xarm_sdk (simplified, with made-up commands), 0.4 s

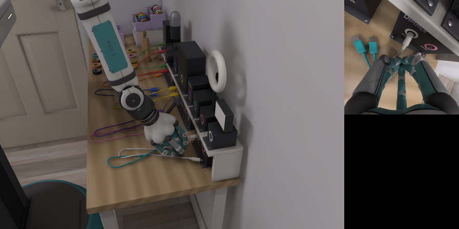R 628 -226 34, 53 -5 -85, -35 -92 -17, 11, tips 0 -13 147, 13 -4 147, 8 11 147, -8 11 147, -13 -4 147. Base. Camera 470 -896 682, 16 78 -60, 97 -22 -2
arm.set_servo_cartesian([628.1, -226.1, 33.8, -169.0, -30.2, -26.2])
arm.set_gripper_position(57)
arm.move_thumb(0.0, -13.5, 146.7)
arm.move_index(12.7, -4.4, 146.5)
arm.move_middle(7.7, 10.7, 146.9)
arm.move_ring(-7.9, 10.6, 147.1)
arm.move_little(-12.5, -4.3, 146.8)
base.move(0.0, 0.0, 0.0)

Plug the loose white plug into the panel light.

arm.set_servo_cartesian([628.8, -222.5, 17.3, -169.6, -29.2, -28.5])
arm.set_gripper_position(56)
arm.move_thumb(0.0, -12.4, 146.6)
arm.move_index(12.8, -4.6, 146.7)
arm.move_middle(7.5, 10.6, 146.9)
arm.move_ring(-7.9, 10.8, 147.1)
arm.move_little(-12.0, -4.3, 146.6)
base.move(0.1, 0.0, 0.0)
